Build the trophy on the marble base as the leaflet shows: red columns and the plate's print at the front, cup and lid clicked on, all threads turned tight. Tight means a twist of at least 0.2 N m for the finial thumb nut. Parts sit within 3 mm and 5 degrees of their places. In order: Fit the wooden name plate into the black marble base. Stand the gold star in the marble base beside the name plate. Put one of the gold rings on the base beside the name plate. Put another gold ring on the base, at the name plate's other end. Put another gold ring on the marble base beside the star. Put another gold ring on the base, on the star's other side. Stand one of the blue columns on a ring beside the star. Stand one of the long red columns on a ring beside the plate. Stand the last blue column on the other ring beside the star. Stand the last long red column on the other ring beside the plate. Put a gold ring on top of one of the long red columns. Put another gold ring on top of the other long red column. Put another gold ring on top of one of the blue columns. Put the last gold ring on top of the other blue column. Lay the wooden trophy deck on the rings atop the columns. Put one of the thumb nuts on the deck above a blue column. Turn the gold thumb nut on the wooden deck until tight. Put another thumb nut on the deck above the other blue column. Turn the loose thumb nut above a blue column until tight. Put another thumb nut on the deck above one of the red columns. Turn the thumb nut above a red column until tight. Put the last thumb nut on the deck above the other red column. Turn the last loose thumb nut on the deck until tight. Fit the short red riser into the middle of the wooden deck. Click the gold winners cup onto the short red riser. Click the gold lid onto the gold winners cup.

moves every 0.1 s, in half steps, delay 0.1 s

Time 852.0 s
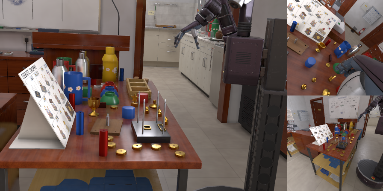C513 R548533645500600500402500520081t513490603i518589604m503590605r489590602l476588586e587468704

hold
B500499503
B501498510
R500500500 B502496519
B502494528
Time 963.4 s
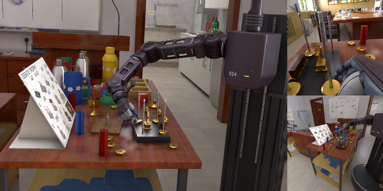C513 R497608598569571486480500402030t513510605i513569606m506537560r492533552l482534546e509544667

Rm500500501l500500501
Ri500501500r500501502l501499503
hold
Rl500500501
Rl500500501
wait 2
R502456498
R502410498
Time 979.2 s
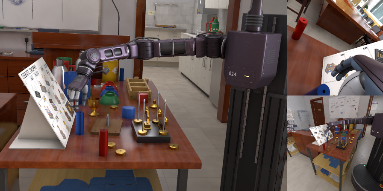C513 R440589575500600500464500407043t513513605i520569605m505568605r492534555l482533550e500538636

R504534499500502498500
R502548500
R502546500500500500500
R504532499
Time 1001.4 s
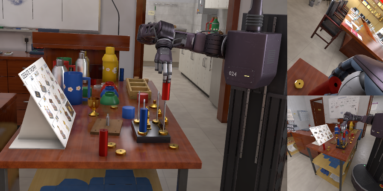C513 R522558568502600498498498400022t513520605i521555605m505554605r492536547l481535543e503523656

Rt500512497
hold
hold
R502504498
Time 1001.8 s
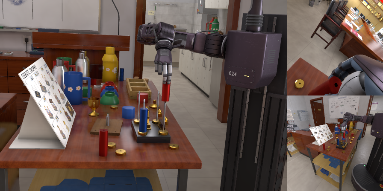C513 R522558568502600498498498400022t513520605i521555605m505554605r492536547l481535543e503523656

R502510500
R502512500
R502512500
hold
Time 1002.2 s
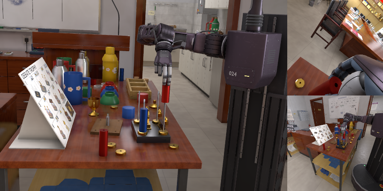C513 R522560568502600498498498400022t512521605i520555605m505554605r492536547l481535543e503524656

hold
R502504500
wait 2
R502500500
R502496500
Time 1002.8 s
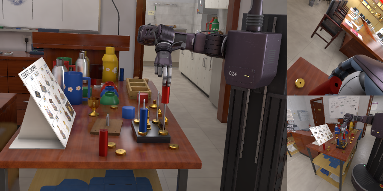C513 R522561568502600498497498400022t512521604i520555605m505554605r492536547l481535543e503524656

hold
hold
hold
R504502499
R504506499
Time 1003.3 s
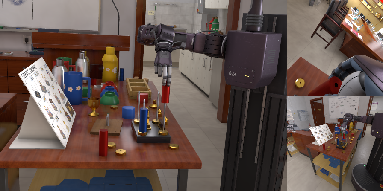C513 R522560568502600498498498400022t512521604i520555605m505554605r492536547l481535543e503524656

Rt502512497i498491497m500496499
hold
hold
R502500500
R502496500
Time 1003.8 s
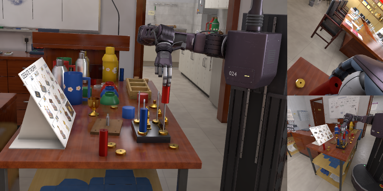C513 R522561568502600498498498400022t512520604i520555605m505554605r492536547l481535543e503524656

R502496500
R502496500
hold
hold
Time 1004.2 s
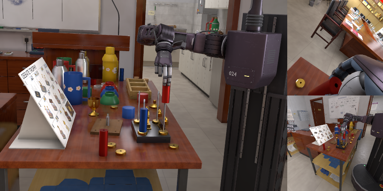C513 R522560568502600498498498400022t512520604i520555605m505554605r492536547l481535543e503524656

hold
R502504498
R503508495
hold
hold
